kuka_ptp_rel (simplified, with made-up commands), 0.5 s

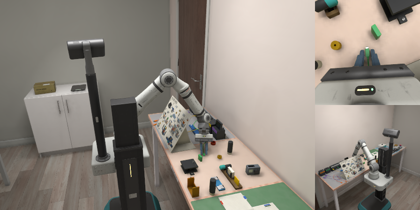R joints 99 41 106 -43 47 133, -125 -485 15, -48 15 -87, 31 95 0, 20. Torso joints 453. Base. Camera -1306 59 900, 90 -19 -39, -22 -98 -3

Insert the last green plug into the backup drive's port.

PTP_REL {A1 -0.21, A2 -0.81, A3 0.23, A4 0.42, A5 0.47, A6 -0.36}
GRIP(0.0)
